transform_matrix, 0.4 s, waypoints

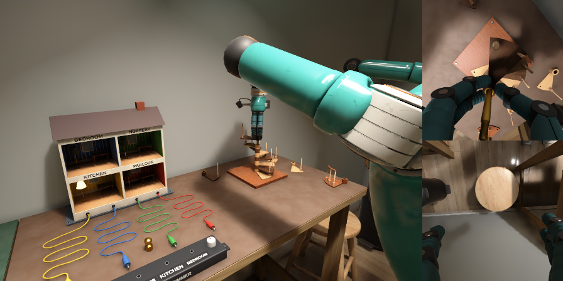R 498 -453 957, 0 0 -100, 0 100 0, 126, tips 0 -75 146, 12 74 147, -12 74 147. L 564 34 947, -3 2 -100, 67 -74 -3, 6, tips 0 11 145, 12 -10 146, -12 -15 146. Base. Camera -67 642 1183, 81 -51 -29, -54 -84 -2
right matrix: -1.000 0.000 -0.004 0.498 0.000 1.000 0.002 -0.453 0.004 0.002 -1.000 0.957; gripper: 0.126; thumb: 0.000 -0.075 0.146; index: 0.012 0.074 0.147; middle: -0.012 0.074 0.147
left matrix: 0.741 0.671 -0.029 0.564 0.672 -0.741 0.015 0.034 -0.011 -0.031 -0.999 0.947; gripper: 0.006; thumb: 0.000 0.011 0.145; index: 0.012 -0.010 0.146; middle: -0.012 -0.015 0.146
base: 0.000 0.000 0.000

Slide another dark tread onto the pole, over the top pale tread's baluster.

left matrix: 0.717 0.697 -0.030 0.564 0.697 -0.717 0.014 0.035 -0.011 -0.031 -0.999 0.927; gripper: 0.000; thumb: 0.000 0.001 0.141; index: 0.012 -0.006 0.145; middle: -0.012 -0.004 0.142
